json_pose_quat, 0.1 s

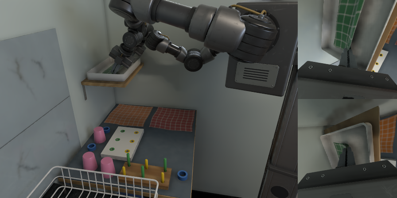R 753 -105 1194, 59 4 -81, -78 -25 -58, 3. L 689 102 1193, 59 4 -81, -77 -25 -58, 3. Base. Camera -3 888 1531, 48 -76 -44, -86 -52 -3
{"right": {"position": [0.753, -0.105, 1.194], "rotation": [0.206, -0.755, 0.577, -0.232], "gripper": 0.003}, "left": {"position": [0.689, 0.102, 1.193], "rotation": [0.205, -0.755, 0.577, -0.235], "gripper": 0.003}, "base": [0.000, 0.000, 0.000]}

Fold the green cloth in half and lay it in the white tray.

{"right": {"position": [0.748, -0.108, 1.186], "rotation": [0.197, -0.756, 0.581, -0.230], "gripper": 0.004}, "left": {"position": [0.682, 0.100, 1.185], "rotation": [0.199, -0.757, 0.579, -0.229], "gripper": 0.005}}
